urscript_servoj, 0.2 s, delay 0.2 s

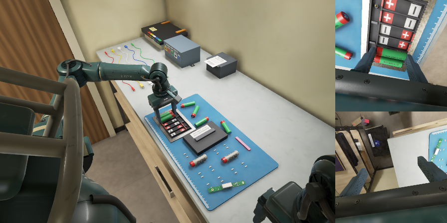R joints 137 50 -106 112 -55 98 -120, 362 -205 239, 0 0 -100, 0 100 0, 110. L joints 111 71 -115 105 -86 82 -58, 434 374 37, 3 0 -100, -100 0 -3, 64. Torso joints 315. Base. Camera 190 -206 634, 29 68 -68, 87 -48 -10
servoj([2.3876, 0.8683, -1.8542, 1.9493, -0.9640, 1.7153, -2.0914]) # right
rq_move(0) # right
servoj([1.9427, 1.2359, -2.0036, 1.8283, -1.4927, 1.4337, -1.0056]) # left
rq_move(107) # left
set_torso([0.315])
set_base([0.000, 0.000, 0.0000])

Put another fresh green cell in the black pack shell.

servoj([2.3859, 0.8651, -1.8547, 1.9458, -0.9643, 1.7153, -2.0921]) # right
servoj([1.9145, 1.2052, -2.0111, 1.7904, -1.4805, 1.4327, -1.0167]) # left
rq_move(130) # left
set_base([0.000, 0.000, 0.0002])
